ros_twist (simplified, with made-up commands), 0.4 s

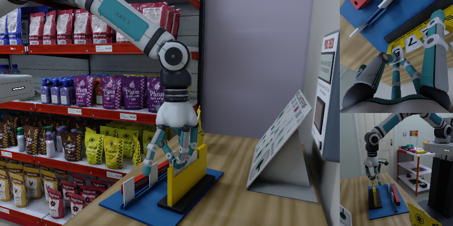R 737 -22 124, 3 -8 -100, 96 -28 5, 2, tips 0 -7 147, 99 -32 141, 7 8 148, -6 7 149, -90 -29 145. Base. Camera 844 -617 380, -20 96 -22, 98 21 0

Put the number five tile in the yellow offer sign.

twist: {linear: {x: 0.000, y: 0.001, z: -0.041}, angular: {x: 0.00, y: 0.00, z: 0.00}}
gripper: {position: 0.001}
thumb: {thumb_x: 0.000, thumb_y: -0.027, thumb_z: 0.014}
index: {index_x: 0.000, index_y: 0.000, index_z: 0.000}
middle: {middle_x: 0.015, middle_y: 0.018, middle_z: 0.011}
ring: {ring_x: -0.020, ring_y: 0.032, ring_z: 0.020}
little: {little_x: 0.000, little_y: 0.000, little_z: 0.000}
cmd_vel: {linear: {x: 0.000, y: 0.000}, angular: {z: 0.000}}
